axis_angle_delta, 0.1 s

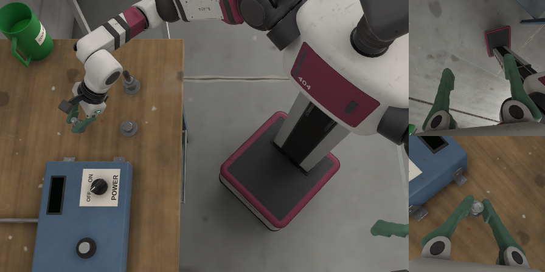R 521 -433 77, 64 -12 -76, -19 -98 0, 15. L 270 287 368, 0 0 -100, 0 -100 0, 100. Camera 516 66 1050, -21 -23 -95, -71 70 -1

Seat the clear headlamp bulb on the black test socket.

right position: 2.8 1.8 3.3; rotation: 0.00 0.00 1.00 4.0; gripper: 0.0
left position: 0.0 0.1 0.0
